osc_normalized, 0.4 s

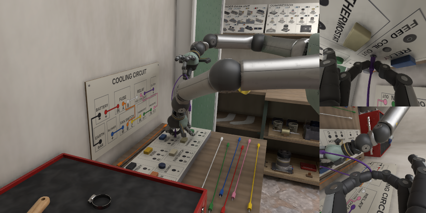R 626 -111 344, 10 90 -42, 5 41 91, 0, tips 0 -11 130, 23 78 145, 0 3 133, -23 78 145. L 656 -98 57, 22 -55 -81, 88 47 -9, 3, tips 0 10 144, 23 -84 143, 0 -11 146, -23 -78 145. Base. Camera 381 1023 544, 29 -91 -29, -95 -30 1

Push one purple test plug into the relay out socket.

[0.004, -0.001, -0.003, 0.000, 0.000, 0.000, 1.00, 0.000, 0.000, 0.000, 0.000, 0.000, 0.000, 0.000, 0.000, 0.000, 0.000, 0.000, 0.000, 0.001, 0.002, -0.024, 0.000, 0.000, 0.000, 1.00, 0.000, 0.000, 0.000, 0.000, 0.000, 0.000, 0.000, 0.000, 0.000, 0.000, 0.000, 0.000, 0.000, 0.000, 0.000]
